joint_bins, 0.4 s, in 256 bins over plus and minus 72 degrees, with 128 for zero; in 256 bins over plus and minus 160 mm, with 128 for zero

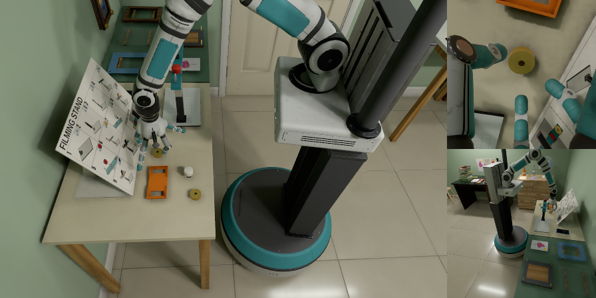R joints -12 49 104 0 27 43, 562 109 815, 0 0 -100, 86 -51 0, 61, tips 0 -39 146, 113 -37 129, 23 31 146, -23 31 147, -110 -35 132. Torso joints 739. Base. Camera 281 753 1647, 3 -62 -78, -99 -11 5

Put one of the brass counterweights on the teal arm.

128 131 126 128 127 128 84 128 132 128 128 128 128 126 125 128 130 125 128 128 128 128 128 128 128 128
